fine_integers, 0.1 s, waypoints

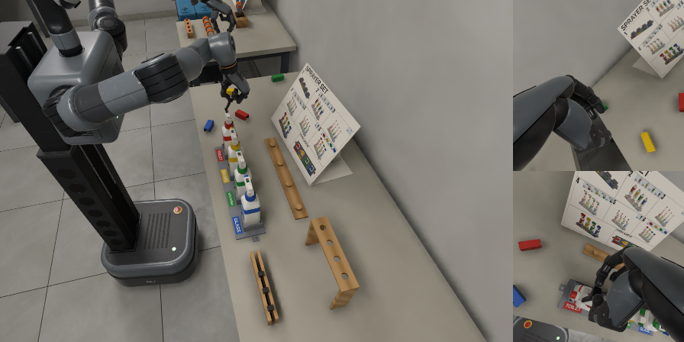R 489 69 1015, -43 2 -90, 90 -4 -43, 5, tips 17 30 108, 25 58 109, 6 45 63, -14 43 57. L 473 471 1086, -1 1 -100, -100 0 1, 28, tips 17 -24 123, 26 -69 124, 6 -69 124, -13 -40 67. Base. Camera 505 -873 1720, 5 64 -76, 100 -8 0
48926,6877,101524,-20186,-19236,4285,492,1720,3020,10780,2498,5832,10876,560,4493,6327,-1355,4282,5656,47279,47093,108559,22197,-22195,-187,2809,1732,-2440,12322,2557,-6938,12443,560,-6859,12412,-1309,-4010,6686,0,0,0

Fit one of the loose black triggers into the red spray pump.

48931,6905,101014,-20144,-19173,4276,0,1969,3728,10476,2408,5330,10622,560,4495,6319,-1347,4304,5627,47180,47186,108538,22227,-22241,-143,2939,1725,-2450,12322,2538,-6960,12500,560,-6865,12408,-1326,-4008,6697,28,0,-7
